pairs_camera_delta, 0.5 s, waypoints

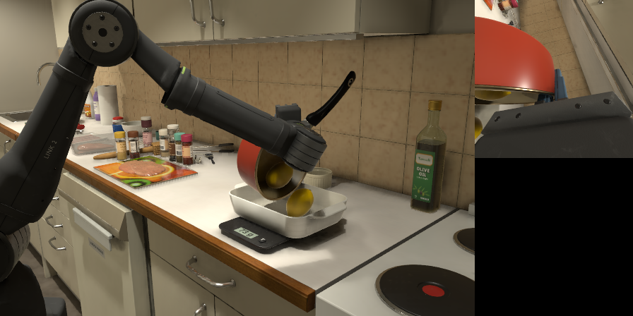R 102 -91 1001, -10 -33 94, -7 -94 -34, 6. Camera 430, -2 -97 -26

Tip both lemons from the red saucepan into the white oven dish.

position x=+6 y=+1 z=-8 rotation rx=+3.1 ry=-0.7 rz=+2.0 grip=-6
